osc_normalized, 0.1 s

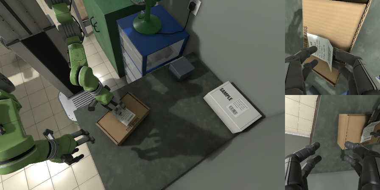R 649 -21 181, 6 33 -94, -26 92 30, 55, tips 18 -36 147, 18 36 146, -18 36 147, -18 -36 147. L 550 174 97, 43 21 -88, -79 -38 -48, 29, tips 18 2 145, 18 -44 149, -18 -44 148, -18 3 144. Base. Camera 821 137 799, -33 26 -91, 57 82 2

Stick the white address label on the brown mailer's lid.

[0.000, 0.000, 0.000, 0.000, 0.000, 0.000, 0.12, 0.000, 0.000, 0.000, 0.000, 0.000, 0.000, 0.000, 0.000, 0.000, 0.000, 0.000, 0.000, -0.004, 0.001, -0.010, -0.058, 0.126, -0.001, 0.54, 0.000, 0.000, 0.000, 0.000, 0.000, 0.000, 0.000, 0.000, 0.000, 0.000, 0.000, 0.000, 0.000, 0.000, 0.000]
